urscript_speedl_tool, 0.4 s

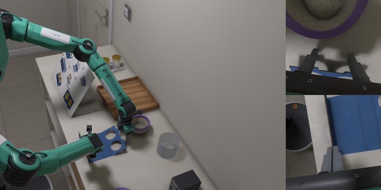R -149 1255 917, -19 90 39, 90 0 43, 1. L 31 1292 1080, 1 100 0, 43 0 -91, 66. Base. Camera 1318, 7 67 74, 99 -10 0

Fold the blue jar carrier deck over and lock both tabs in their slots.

speedl(in_tool([0.000, 0.000, 0.002, 0.00, 0.00, 0.00]), a=5) # right
rq_move(255) # right
speedl(in_tool([-0.067, -0.002, -0.080, -0.06, 0.00, 0.00]), a=5) # left
rq_move(103) # left
set_base([0.000, 0.000, 0.000])
